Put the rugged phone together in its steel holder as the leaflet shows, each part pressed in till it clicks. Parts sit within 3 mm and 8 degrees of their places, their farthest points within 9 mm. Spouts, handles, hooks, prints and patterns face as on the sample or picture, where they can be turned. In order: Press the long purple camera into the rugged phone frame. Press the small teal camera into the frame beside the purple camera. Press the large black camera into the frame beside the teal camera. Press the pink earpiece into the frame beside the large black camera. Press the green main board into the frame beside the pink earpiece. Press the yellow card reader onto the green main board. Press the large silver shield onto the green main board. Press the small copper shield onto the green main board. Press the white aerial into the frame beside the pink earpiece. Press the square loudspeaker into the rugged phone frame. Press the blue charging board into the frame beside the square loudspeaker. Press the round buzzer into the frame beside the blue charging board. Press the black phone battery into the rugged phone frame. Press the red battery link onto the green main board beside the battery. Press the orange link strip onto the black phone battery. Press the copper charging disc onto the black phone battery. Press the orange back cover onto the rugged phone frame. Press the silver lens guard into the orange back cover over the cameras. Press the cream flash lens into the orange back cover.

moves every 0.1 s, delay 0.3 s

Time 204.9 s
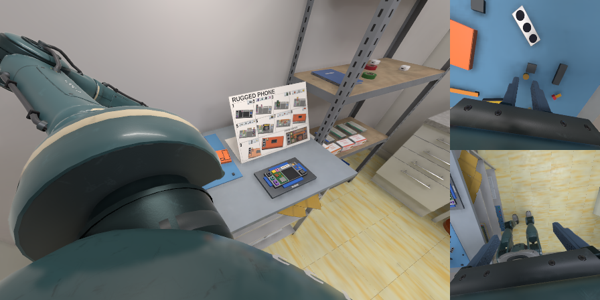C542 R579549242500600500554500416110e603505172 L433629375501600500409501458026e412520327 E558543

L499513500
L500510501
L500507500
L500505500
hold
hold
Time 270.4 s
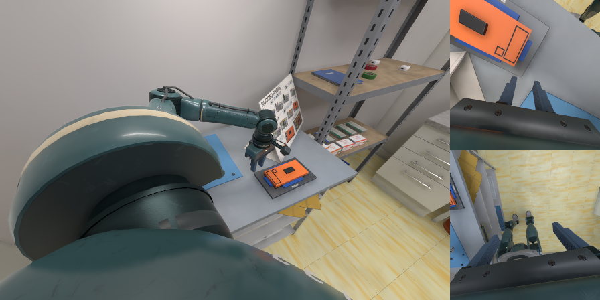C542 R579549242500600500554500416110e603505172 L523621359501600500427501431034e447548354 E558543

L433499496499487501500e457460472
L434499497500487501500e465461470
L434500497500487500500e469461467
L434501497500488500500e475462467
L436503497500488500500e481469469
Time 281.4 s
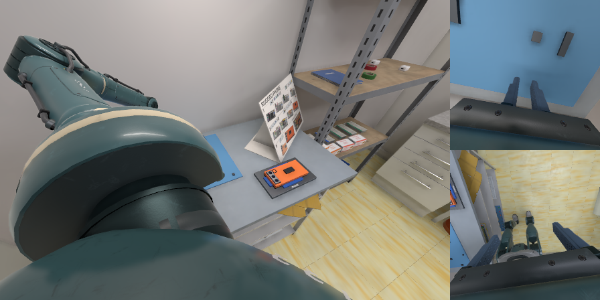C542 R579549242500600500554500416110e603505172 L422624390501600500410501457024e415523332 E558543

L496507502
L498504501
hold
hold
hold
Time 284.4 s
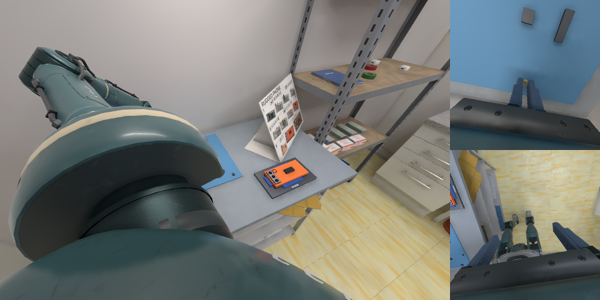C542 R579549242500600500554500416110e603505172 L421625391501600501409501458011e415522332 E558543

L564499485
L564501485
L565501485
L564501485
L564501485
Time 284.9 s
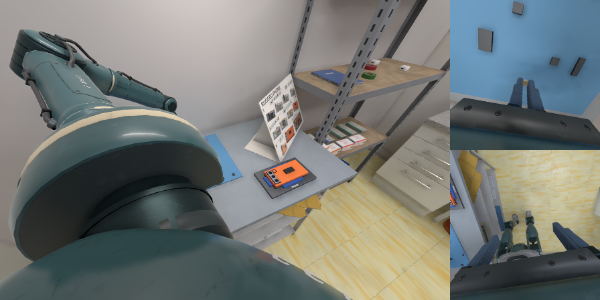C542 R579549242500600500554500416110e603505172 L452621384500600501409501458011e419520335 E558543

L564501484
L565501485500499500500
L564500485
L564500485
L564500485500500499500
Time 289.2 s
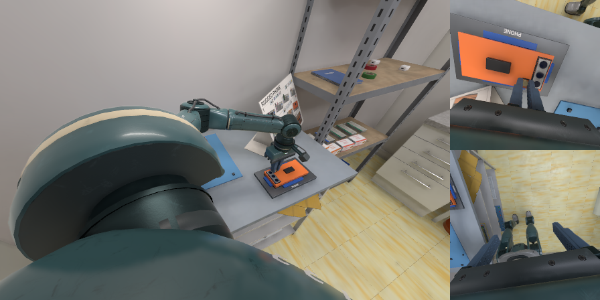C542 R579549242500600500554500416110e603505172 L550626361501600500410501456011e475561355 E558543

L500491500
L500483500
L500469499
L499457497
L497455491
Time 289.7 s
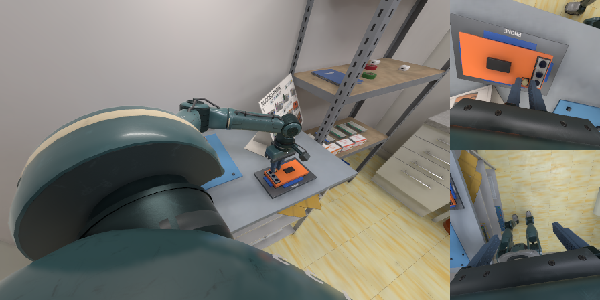C542 R579549242500600500554500416110e603505172 L550624361501600500410501456017e475560355 E558543

L495462487
L494475485
L494487487
hold
L499499498
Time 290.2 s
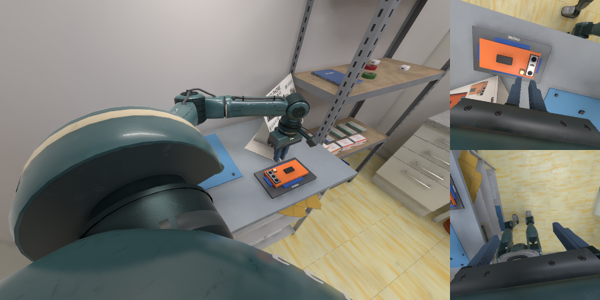C542 R579549242500600500554500416110e603505172 L548604357501600501410501456017e472554357 E558543

hold
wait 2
L500501501502501500516
L499501502504502498500
L497502504508504496500
L496502507511505495500
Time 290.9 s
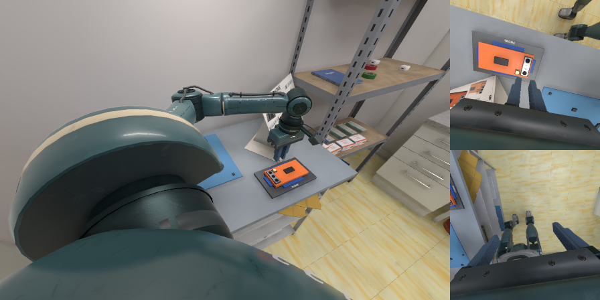C542 R579549242500600500554500416110e603505172 L547602355501600501410501456017e472554357 E558543

L495503509514507494500
L495503510515507493500
L495503510515507493500
L496502511515508493500
L497502512516508492500
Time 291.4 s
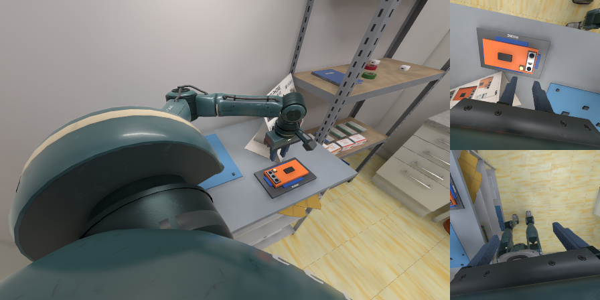C542 R579549242500600500554500416110e603505172 L545603358510598519407516466033e465552357 E558543

L497502512516508492500
L497502512515507493500
L498501513515507493500
L499501514516507492500
L499501514516508492500
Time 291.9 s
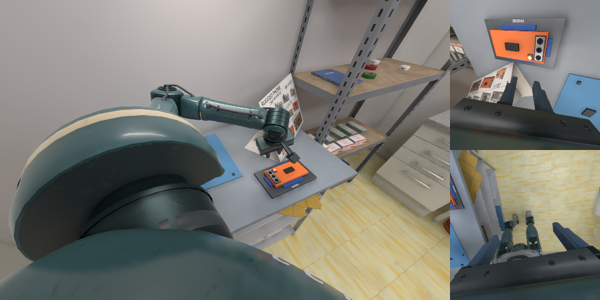C542 R579549242500600500554500416110e603505172 L543604364526587543407535486033e455551356 E558543

L500501515516508492500
L500500517516507493500
L501500517516507493500
L501500517516508493500
L501500517516508492500
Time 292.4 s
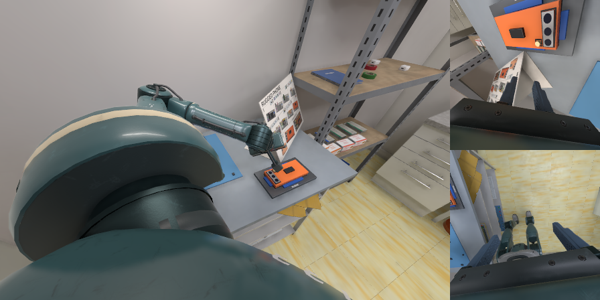C542 R579549242500600500554500416110e603505172 L543605371543567560413548510033e448550354 E558543

L501500517515507492500
L502500516514507493500
L502499515513506494500
L502499511510505496500
L501500506506503497500
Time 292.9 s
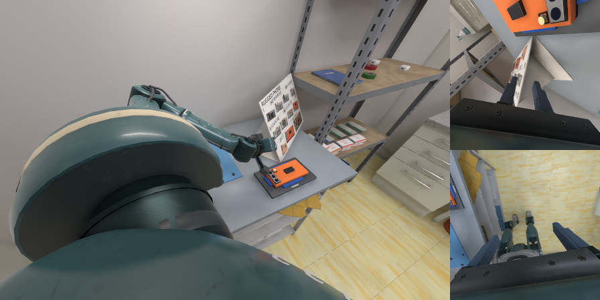C542 R579549242500600500554500416110e603505172 L543605380559542569422552535033e444550352 E558543

L500500502503502499500
L500500500
hold
hold
hold
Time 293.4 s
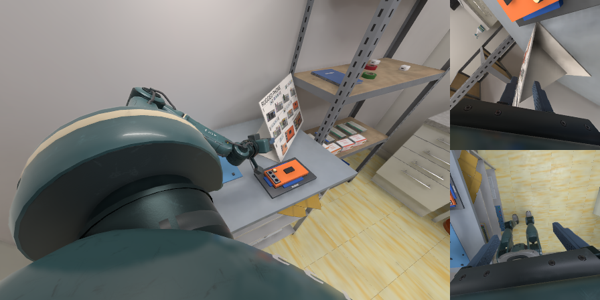C542 R579549242500600500554500416110e603505172 L544605384565530570428551547033e443551352 E558543

L507503508500499499500
L514505515e512508503
L517507519e516508504
L517507519501499500500
L515507516
L512505513500499499500
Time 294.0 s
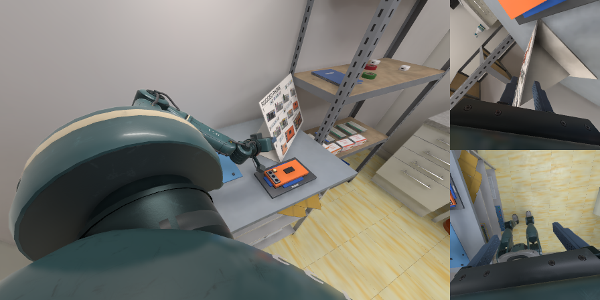C542 R579549242500600500554500416110e603505172 L548606389565529570428551546033e447553353 E558543

L507503508
L503501503500500500500
L500500500
hold
hold
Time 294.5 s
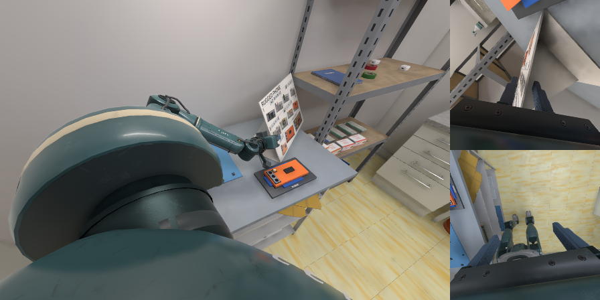C542 R579549242500600500554500416110e603505172 L554609395565528571427552545033e452557354 E558543

hold
L500500500500500500494
hold
hold
L500500500500500500494
hold
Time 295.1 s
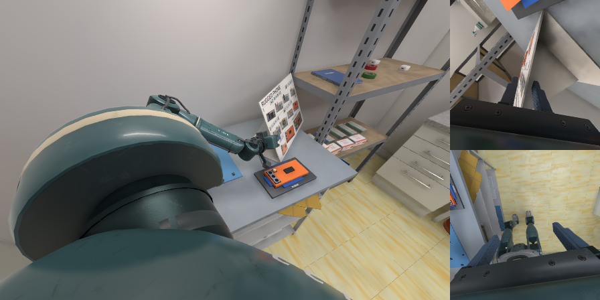C542 R579549242500600500554500416110e603505172 L554609395565528571427551546027e452557354 E558543

L500500500500500500494
hold
L500500500500500500495
hold
L500500500500500500497
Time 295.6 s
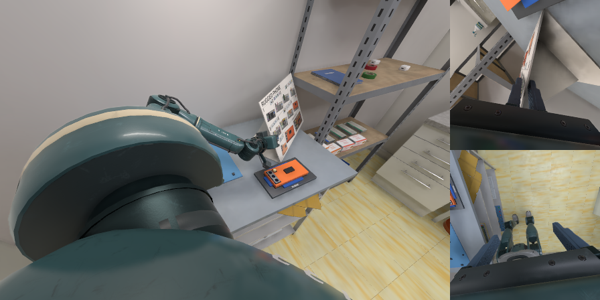C542 R579549242500600500554500416110e603505172 L554609395565528571427551546015e452557354 E558543

hold
L499500500500500500497
hold
hold
L500500500500500500504
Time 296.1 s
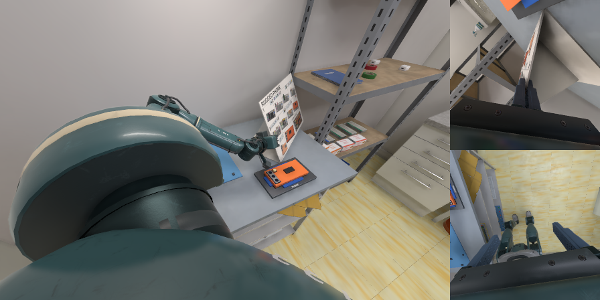C542 R579549242500600500554500416110e603505172 L554609395565528571428551546003e452557354 E558543

hold
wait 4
L499500500
L496500501499501500500
L492500501499503500500
L487500501499505500500
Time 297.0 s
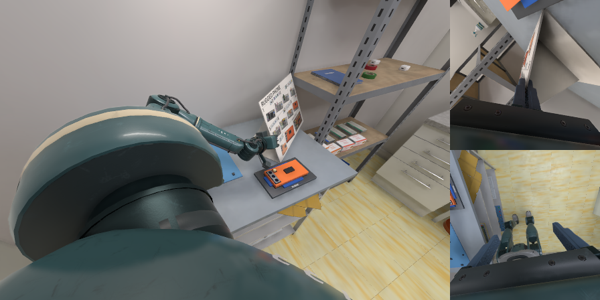C542 R579549242500600500554500416110e603505172 L553609395565528571428551546003e452557354 E558543

L484500500499507500500
L481500501500508500500
L480500501500509500500
L479500502500509499500
L478500502500508499500
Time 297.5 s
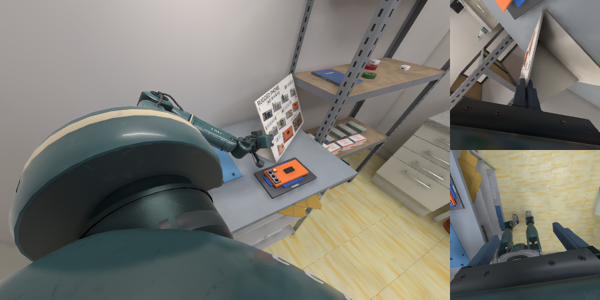C542 R579549242500600500554500416110e603505172 L548609395571528565432551552003e445552353 E558543

L479500502500508499500
L479500502500508500500
L479500501500508500500
L478500501499508500500
L478500502500508500500
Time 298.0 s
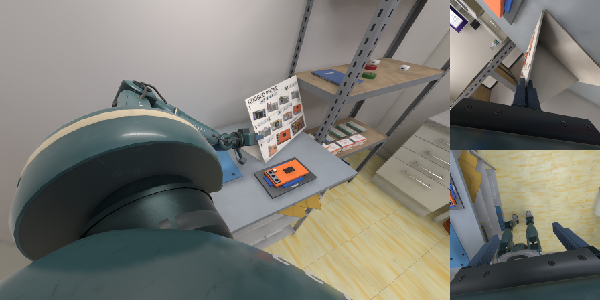C542 R579549242500600500554500416110e603505172 L537609396581528552442551563003e437544350 E558543

L479500502500508499500
L479500502499508499500
L480500501499508500500
L481500501499507500500
L485500500499506500500
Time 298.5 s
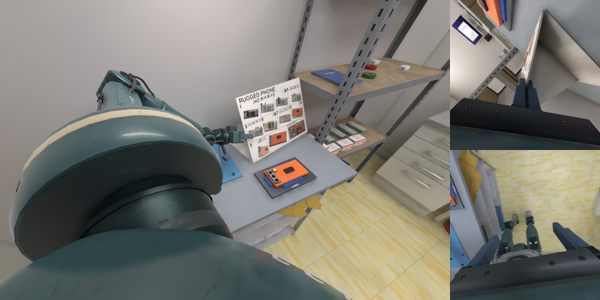C542 R579549242500600500554500416110e603505172 L526609396588528539452551572003e433539348 E558543

L490500500499504500500
L494500499
L498500499499501500500
hold
hold
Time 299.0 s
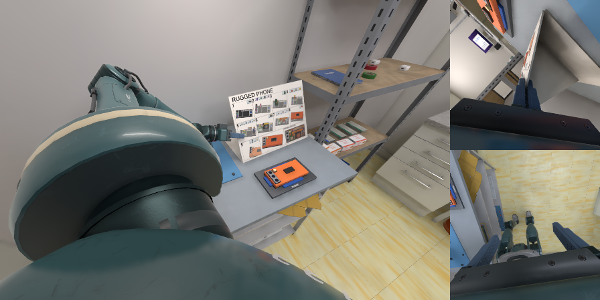C542 R579549242500600500554500416110e603505172 L518609397592528529460551576003e431536347 E558543

hold
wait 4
L501500500499500500531
hold
hold
hold
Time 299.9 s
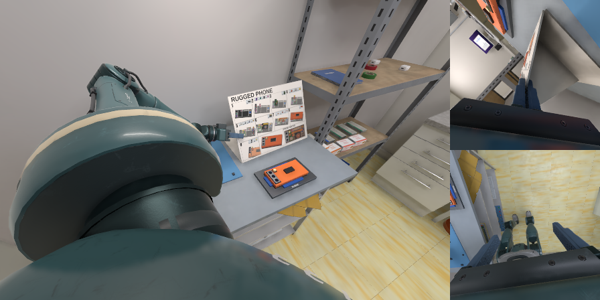C542 R579549242500600500554500416110e603505172 L518609396592528528461551576004e431536347 E558543

hold
hold
hold
hold
L497499499
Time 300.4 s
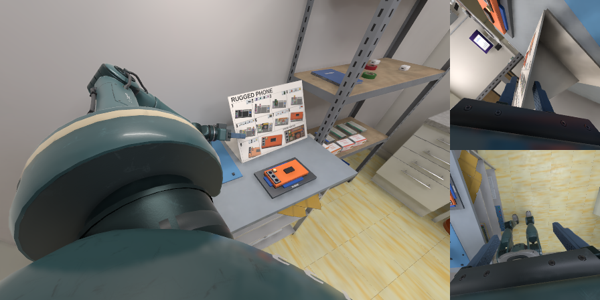C542 R579549242500600500554500416110e603505172 L518609396592528528461552576034e431536347 E558543

L492497497
L486495495
L479493494
L473491493
L470490491
L471489491
L474487492
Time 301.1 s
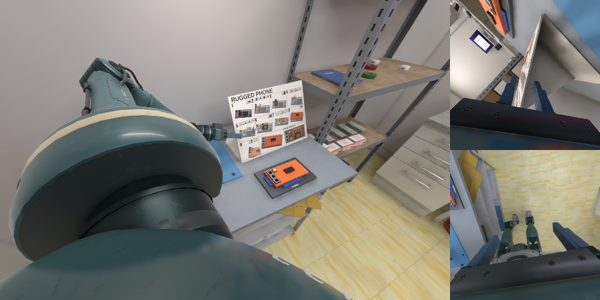C542 R579549242500600500554500416110e603505172 L511606394592528528461552576034e429530345 E558543

L480487494
L485489496e493489492
L491493498
L496497499
hold
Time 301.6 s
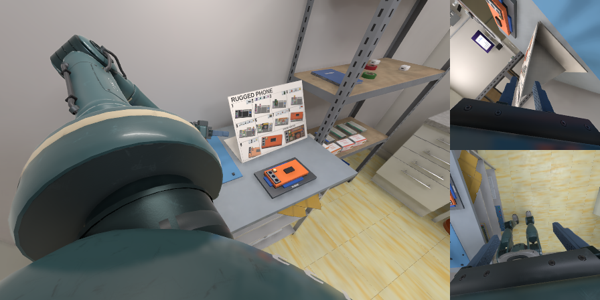C542 R579549242500600500554500416110e603505172 L498600390592529528460552576034e425521341 E558543

hold
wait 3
L499501501
hold
hold
hold
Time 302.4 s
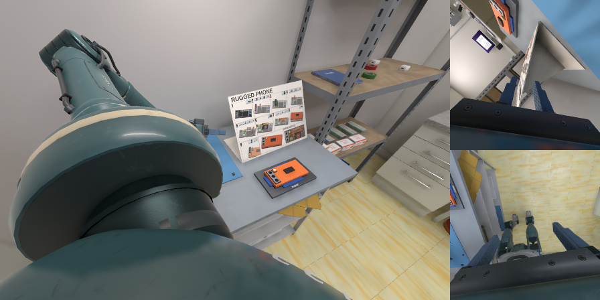C542 R579549242500600500554500416110e603505172 L496599390592528528461552576034e424520340 E558543

hold
hold
hold
hold
hold
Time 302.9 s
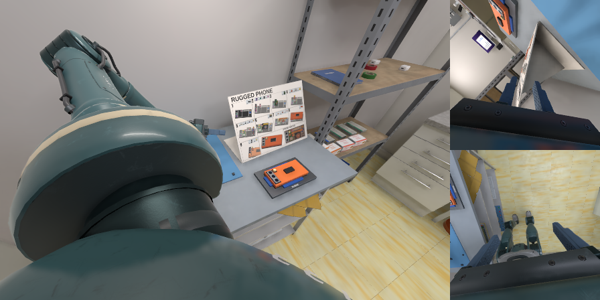C542 R579549242500600500554500416110e603505172 L496599390592529528461552576034e424520340 E558543

hold
hold
hold
hold
hold
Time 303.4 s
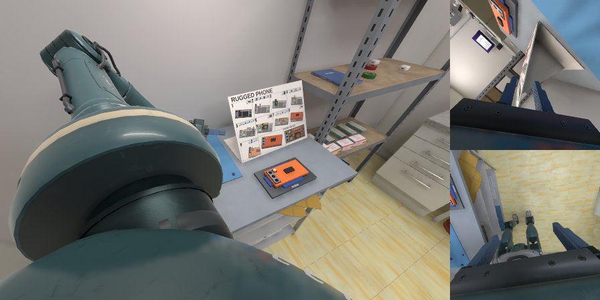C542 R579549242500600500554500416110e603505172 L496599390592529528461552576034e424520340 E558543

done
